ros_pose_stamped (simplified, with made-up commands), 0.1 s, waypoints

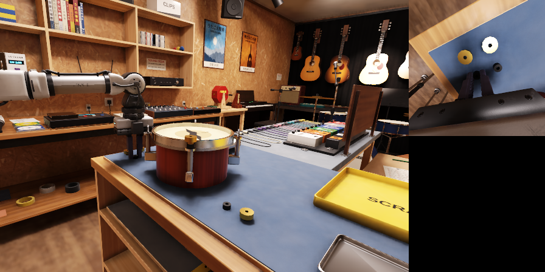R 811 257 26, 1 0 -100, 98 -21 1, 16. Base. Camera 481 -368 263, 70 67 -24, 70 -71 5
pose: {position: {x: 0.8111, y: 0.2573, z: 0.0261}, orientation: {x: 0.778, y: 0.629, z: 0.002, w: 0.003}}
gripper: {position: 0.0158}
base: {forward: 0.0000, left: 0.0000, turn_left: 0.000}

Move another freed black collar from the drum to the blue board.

pose: {position: {x: 0.8111, y: 0.2568, z: 0.0265}, orientation: {x: 0.777, y: 0.630, z: 0.002, w: 0.003}}
gripper: {position: 0.0268}
base: {forward: 0.0003, left: 0.0003, turn_left: 0.000}
